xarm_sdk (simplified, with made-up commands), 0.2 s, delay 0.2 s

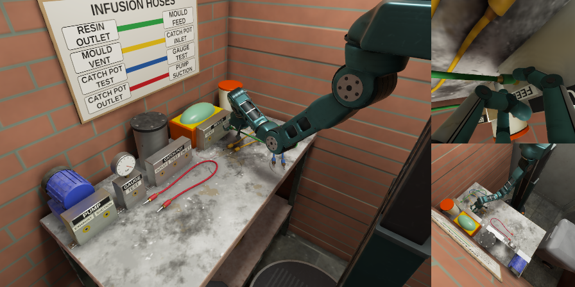R 601 -219 59, 58 -31 -75, 81 20 55, 38, tips 0 30 107, 22 13 152, -22 13 153. Base. Camera -16 649 705, 53 -63 -57, -77 -64 0
arm.set_servo_cartesian([601.4, -218.6, 59.4, 144.1, 21.5, 88.7])
arm.set_gripper_position(216)
arm.move_thumb(0.0, 29.6, 106.6)
arm.move_index(22.4, 12.9, 152.2)
arm.move_middle(-22.4, 13.0, 152.7)
base.move(0.0, 0.0, 0.0)

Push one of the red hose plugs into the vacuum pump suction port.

arm.set_servo_cartesian([579.1, -139.4, 90.2, 134.5, 23.3, 101.6])
arm.move_thumb(0.0, 29.6, 107.1)
arm.move_index(22.5, 12.5, 152.3)
arm.move_middle(-22.5, 13.4, 152.0)
base.move(-0.1, 0.0, 0.0)
